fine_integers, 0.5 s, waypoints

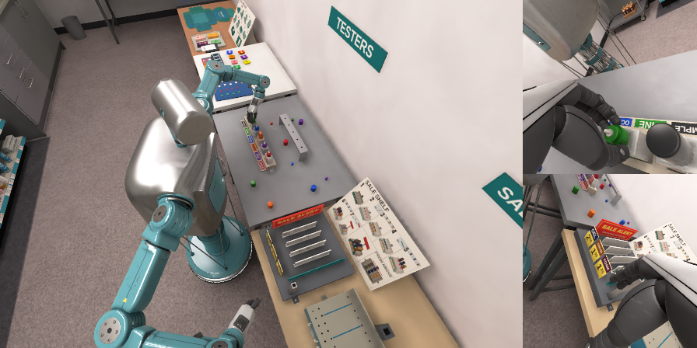R 280 -484 188, 0 0 -100, 51 86 0, 96, tips 15 -12 123, 21 106 124, 4 106 125. L 248 554 98, 0 0 -100, 40 92 0, 26, tips 15 -25 124, 24 -67 126, 7 -67 125. Base. Camera 355 -535 1114, -4 56 -83, 100 4 -2
27999,-48414,18774,8220,30321,-19,9600,1503,-1203,12307,2122,10564,12425,405,10632,12533,24784,55396,9821,-6418,-30716,15,2647,1459,-2536,12449,2415,-6652,12572,661,-6713,12523,0,0,0

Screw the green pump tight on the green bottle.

27993,-48402,18796,8238,30319,-1,9600,1500,-1198,12309,2123,10560,12426,403,10630,12534,24777,55403,9745,10488,-29526,-13,3627,1462,-2063,12448,2396,-7321,12569,661,-7204,12522,-23,17,1
